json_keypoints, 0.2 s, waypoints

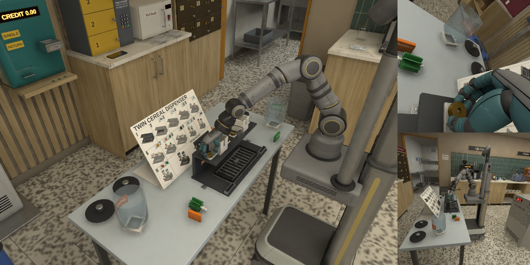R 417 370 156, 0 -1 -100, 58 81 -1, 17, tips 13 25 103, 20 55 104, 5 55 104. Base. Camera -77 1111 887, 49 -66 -57, -81 -59 -1
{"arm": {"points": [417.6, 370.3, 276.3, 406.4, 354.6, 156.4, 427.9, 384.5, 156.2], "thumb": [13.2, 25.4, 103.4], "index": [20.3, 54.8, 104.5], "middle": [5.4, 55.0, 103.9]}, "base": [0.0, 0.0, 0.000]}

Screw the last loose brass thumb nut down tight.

{"arm": {"points": [417.9, 370.4, 276.4, 410.8, 361.9, 156.4, 424.1, 377.3, 156.3], "thumb": [16.6, 55.6, 88.3], "index": [17.9, 38.4, 98.5], "middle": [4.2, 41.5, 97.8]}}
